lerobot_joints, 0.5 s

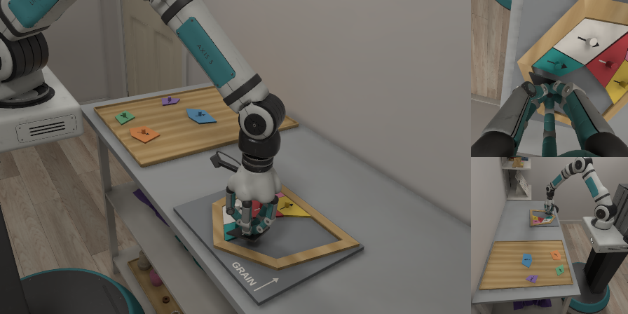R joints 56 41 94 0 45 -22, 380 -476 60, 0 1 -100, 82 -57 -1, 5, tips 0 -10 147, 10 -3 147, 6 9 147, -6 9 146, -10 -3 147. Torso joints 668. Base. Camera -70 -1023 641, 51 70 -51, 83 -56 6
{"j1.pos": 56.2, "j2.pos": 41.4, "j3.pos": 94.1, "j4.pos": 0.2, "j5.pos": 44.8, "j6.pos": -21.8, "grip.pos": 3, "thumb_x.pos": 0.0, "thumb_y.pos": -10.5, "thumb_z.pos": 146.7, "index_x.pos": 10.4, "index_y.pos": -3.3, "index_z.pos": 147.1, "middle_x.pos": 6.3, "middle_y.pos": 9.0, "middle_z.pos": 147.1, "ring_x.pos": -6.3, "ring_y.pos": 8.7, "ring_z.pos": 146.2, "little_x.pos": -9.8, "little_y.pos": -3.4, "little_z.pos": 147.1, "t1.pos": 667.6, "forward.pos": 0.0, "left.pos": 0.0, "turn_left.pos": 0.0}

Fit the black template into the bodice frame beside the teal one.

{"j1.pos": 56.3, "j2.pos": 41.8, "j3.pos": 93.9, "j4.pos": 0.2, "j5.pos": 44.2, "j6.pos": -21.4, "grip.pos": 11, "thumb_x.pos": 0.0, "thumb_y.pos": 10.9, "thumb_z.pos": 132.2, "index_x.pos": -19.4, "index_y.pos": 6.2, "index_z.pos": 123.5, "middle_x.pos": -12.0, "middle_y.pos": -17.3, "middle_z.pos": 123.5, "ring_x.pos": 10.9, "ring_y.pos": -14.5, "ring_z.pos": 124.2, "little_x.pos": 20.0, "little_y.pos": 4.9, "little_z.pos": 123.2, "t1.pos": 667.6, "forward.pos": -0.1, "left.pos": 0.0, "turn_left.pos": 0.0}
